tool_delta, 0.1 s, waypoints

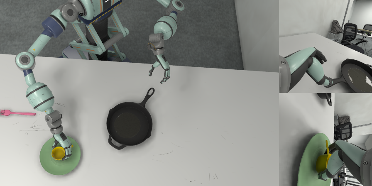R -279 1658 370, -33 77 -55, 86 1 -51, 62, tips 14 6 124, 21 82 125, 4 83 126, -12 83 121. L 237 1492 771, -33 78 -53, -85 0 53, 62, tips 15 -8 124, 21 -85 126, 4 -85 126, -12 -86 122. Camera 1685, 9 91 41, 100 -9 0

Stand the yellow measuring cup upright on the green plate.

R500500500500500500485t501507500i500499500m500496499r500498500 L500500500500500499501t500500500i500500500m500500500r500500500
